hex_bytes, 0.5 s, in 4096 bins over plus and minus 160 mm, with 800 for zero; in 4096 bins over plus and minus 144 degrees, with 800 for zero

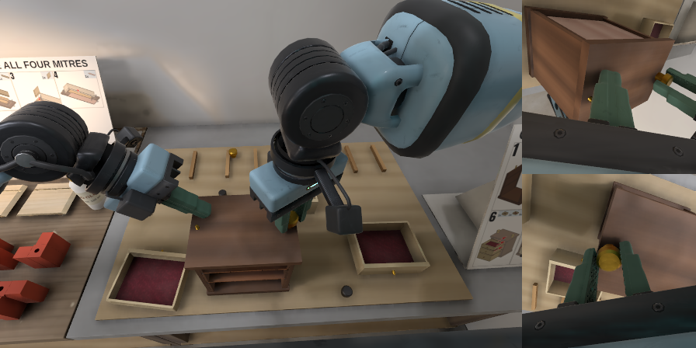R 45 322 182, 0 100 -1, -84 -1 -55, 24. L -94 328 202, 68 73 3, 73 -68 3, 0. Base. Head -3 50. Camera 519, 0 77 64, 100 0 0

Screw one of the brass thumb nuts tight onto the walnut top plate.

8038008017FE7FEB8ECF2800800800800800800FEF800800800800800
